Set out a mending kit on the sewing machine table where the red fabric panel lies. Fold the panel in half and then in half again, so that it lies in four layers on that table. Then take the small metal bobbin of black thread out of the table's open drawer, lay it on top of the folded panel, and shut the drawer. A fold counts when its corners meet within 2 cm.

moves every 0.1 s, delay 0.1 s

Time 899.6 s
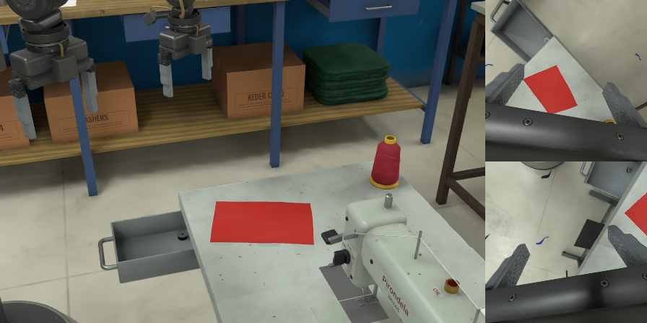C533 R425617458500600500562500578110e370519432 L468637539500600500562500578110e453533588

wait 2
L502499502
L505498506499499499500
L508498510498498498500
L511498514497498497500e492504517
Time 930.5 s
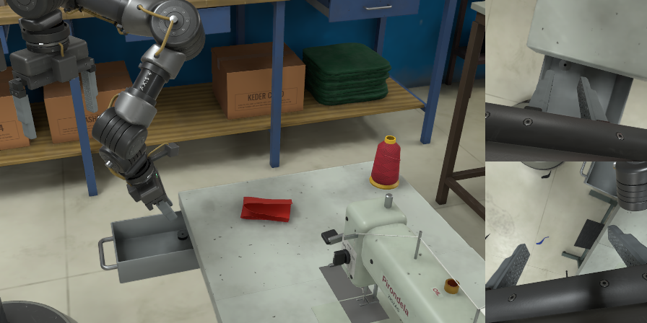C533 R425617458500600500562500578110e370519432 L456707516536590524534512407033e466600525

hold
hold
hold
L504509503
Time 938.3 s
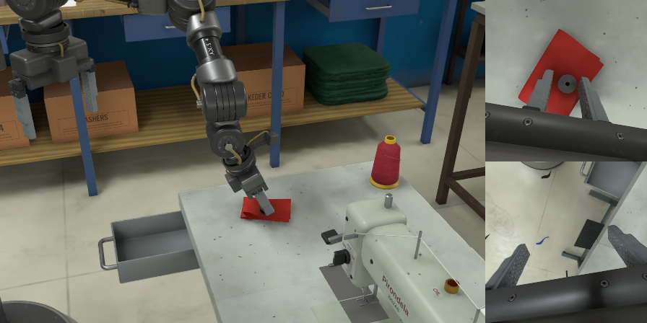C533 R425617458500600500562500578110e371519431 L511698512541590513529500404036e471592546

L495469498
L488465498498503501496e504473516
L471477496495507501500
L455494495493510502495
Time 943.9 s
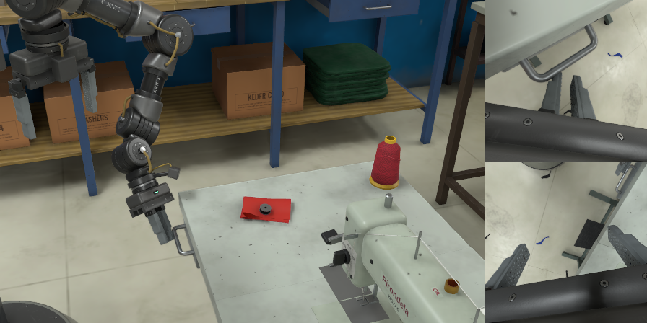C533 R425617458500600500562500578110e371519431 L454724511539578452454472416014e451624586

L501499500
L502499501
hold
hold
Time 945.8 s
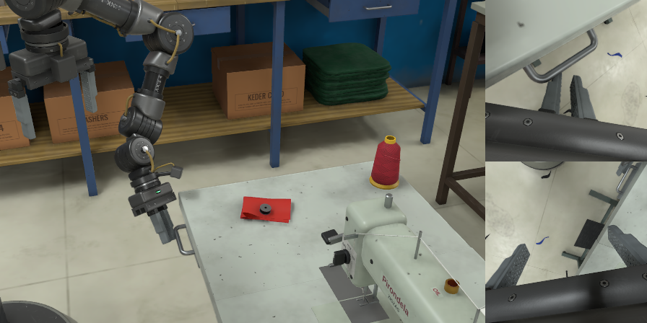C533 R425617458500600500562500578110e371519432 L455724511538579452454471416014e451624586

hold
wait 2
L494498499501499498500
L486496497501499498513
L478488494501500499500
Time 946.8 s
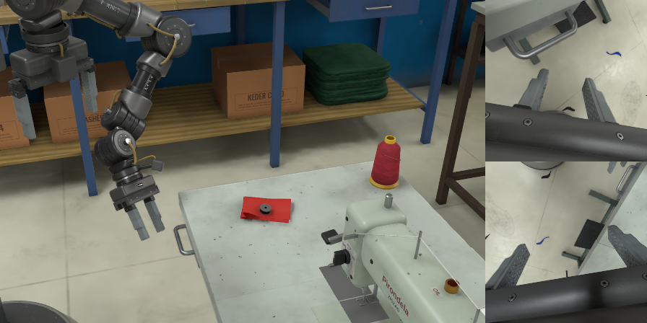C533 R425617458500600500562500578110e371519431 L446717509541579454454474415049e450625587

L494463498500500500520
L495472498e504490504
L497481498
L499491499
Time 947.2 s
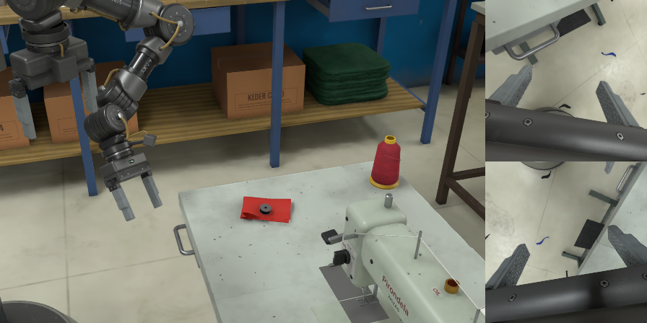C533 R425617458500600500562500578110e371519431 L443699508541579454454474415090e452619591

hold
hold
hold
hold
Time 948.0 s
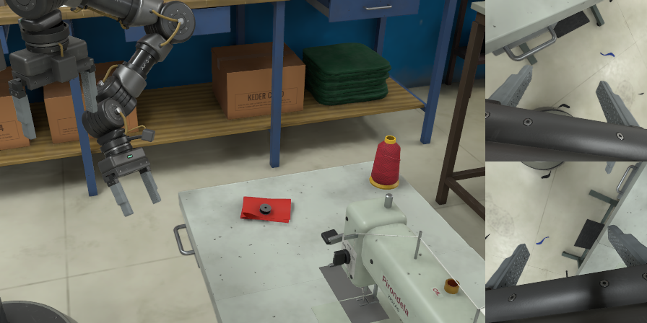C533 R425617458500600500562500578110e371519431 L443697508541579454454474415090e452618591

hold
hold
hold
hold
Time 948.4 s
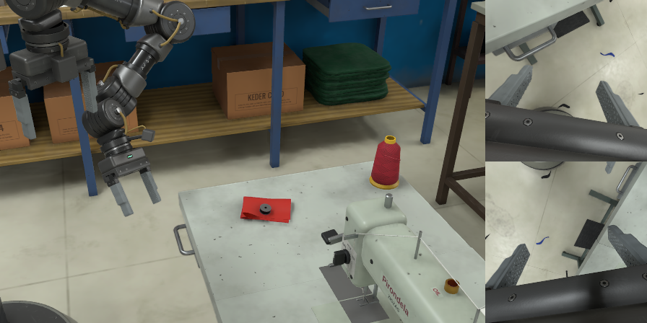C533 R425617458500600500562500578110e371519431 L443697508541579454454474415090e452618591

done
